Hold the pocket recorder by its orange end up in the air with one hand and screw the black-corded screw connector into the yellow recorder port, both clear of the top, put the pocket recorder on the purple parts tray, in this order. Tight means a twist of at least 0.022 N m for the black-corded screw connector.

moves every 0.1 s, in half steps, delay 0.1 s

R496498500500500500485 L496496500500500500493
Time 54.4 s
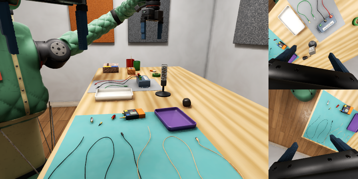C518 R465508331500600500572500570110e353473276 L526505465500600500572500570110e470467577

R496498502500504500500 L494498492500498500500
R496502506500508500475 L491500478500496500486
R494508512500516500500 L484508449500486500500
R489516518500526500485 L477518421500472500493
R487520522500534498500 L474528403500460500500
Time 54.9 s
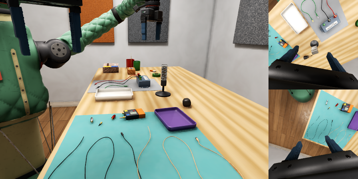C518 R465510333500600500579501561064e353473276 L523507455500600500564500577089e474461571

R487522524500538498485 L472534397500454498493
R487522526500538500500 L472538399498452498500e522414403
R489522528500538500485 L474542401498452500493e520416397
R489522528500538500500 L474548401498452500500
R489522526500538500484e508492506 L474552403498452500493
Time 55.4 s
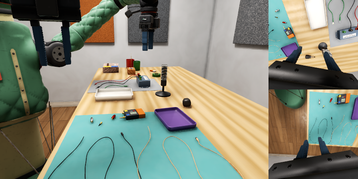C518 R462517340500600499595500531034e353471277 L517518429500600501527499596075e478440547

R487522526500538500500e506492506 L474554407498452500500e530450385
R487520528500538500500e508494506 L476560407498454500500e550480392
R489522526502538500500e510498504 L475568409498458498500e570512401
R491522528500538498500 L477578413498460498500e576526403
R489522528500538498500 L479586421498464500500e576536407
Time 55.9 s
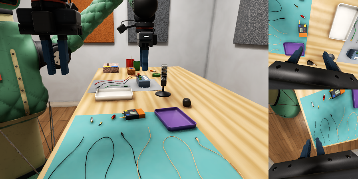C518 R460523346500600500600500497018e354468279 L512535406500600501489499599068e489435521

R487520526500536500500 L481592431498472500500e564530404
R487518522500534500500 L484590447498482500500e557536416
R489516518500528500500 L487578465e556548444
R491510516500522500500 L493564482e547548464
R494504512500514500500 L498540494
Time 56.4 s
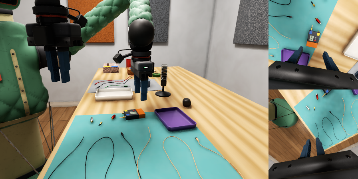C518 R458529351499600499596500471018e355465280 L509557394500600501475499597068e502443506

R494502506 L498522498
hold
hold
hold
L498498502
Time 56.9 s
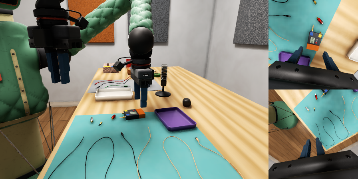C518 R458529352500600499595500468018e354465280 L509560393500600501475499597068e503444505

hold
hold
R496494502 L496494502
L494494502
hold
R496498500
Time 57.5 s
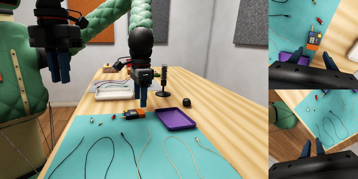C518 R458529352500600499595500468018e354465280 L508560394500600501475499597068e503444505

hold
L498498500
L500506498498498500500
L502520496
L502534496
L500544498500500498500
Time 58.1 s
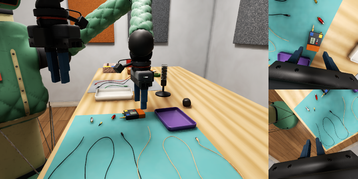C518 R457529352500600499595500468018e354465280 L509564393500600500474500597068e504446503

L498540498e529532479
L496532500e536550493
L498520502e530544497
L498512502
hold
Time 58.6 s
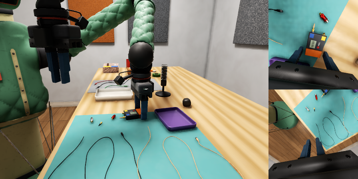C518 R458529352499600499595500468018e354465280 L509572393500600500475500597068e509453503

L496498498500500500460
L498496498500500500460
L498496500500500500460
L498498502500500500490
L498496502500500500490
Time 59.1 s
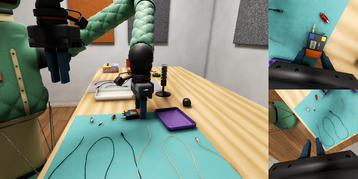C518 R458529352500600499595500468018e354465280 L509572393500600500475500597049e509453502

L498496500500500500490
hold
hold
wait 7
R506498512 L498480500
R517500529500502498500 L502458504
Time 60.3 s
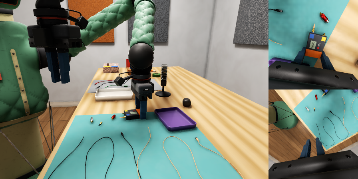C518 R458529353500600500595500468018e355465281 L509571393500600500475500597049e509452503

R536512555 L512426512500496502500
R549528576502504500500 L519400523500490508500
R553552580 L527398533497476518500
R549572572500504498500e589530535 L531410537497464528500
R538592555500502498500e579540529 L531430535497454536500
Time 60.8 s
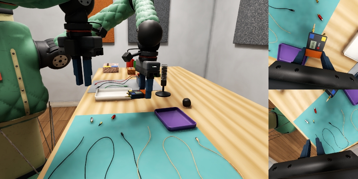C518 R470539370500600500594500465018e374467289 L515550399489599497460498592049e505453519

R525600539e563548516 L527446533497452538500
R513592521 L523458529496450540500
R506574510 L523464527495452538500
R500548504 L519474523495458534500
R496530502 L515480519497466526500
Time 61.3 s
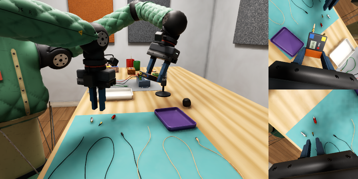C518 R474561376500600500594500465018e384477291 L522540406461590482429483568049e505465535

R498512500 L508488512499478518500
R496502500 L504490506500486512500
hold
L498496502
hold
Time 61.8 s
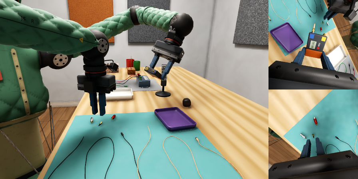C518 R474563376500600500594500465018e385478291 L524539408454586476423476560049e505469538

hold
R500506500500502500500 L498496500
R500518500
R500530502
R498534502e518522505
R498532500
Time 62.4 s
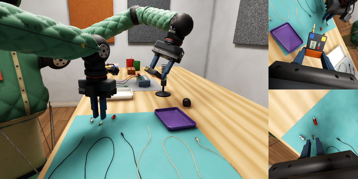C518 R475568376500600500593500464018e386481291 L524539408455586476423476560049e505469538

R498522500
R496516500
R496508500
R498502500
R498498500500502500482
